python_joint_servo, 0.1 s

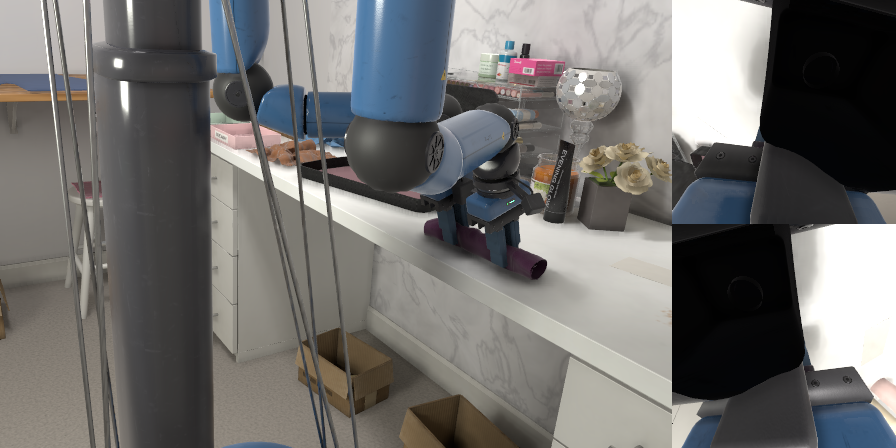R joints -27 -8 101 -9 -75 -63, 424 -76 775, 33 1 -94, 94 2 33, 17. L joints -33 -5 98 -11 -77 -55, 422 39 774, 32 0 -95, -95 -1 -32, 20. Torso joints 707. Base. Camera -302 -709 1126, 50 80 -32, 86 -51 6
right.servo_j([-0.471, -0.145, 1.765, -0.149, -1.314, -1.102])
right.gripper.move(0.017)
left.servo_j([-0.582, -0.091, 1.711, -0.187, -1.349, -0.963])
left.gripper.move(0.020)
torso.move(0.707)
base.move(0.000, 0.000, 0.000)

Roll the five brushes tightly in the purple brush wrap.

right.servo_j([-0.453, -0.112, 1.742, -0.114, -1.385, -1.119])
right.gripper.move(0.015)
left.servo_j([-0.560, -0.060, 1.688, -0.142, -1.411, -0.994])
left.gripper.move(0.018)
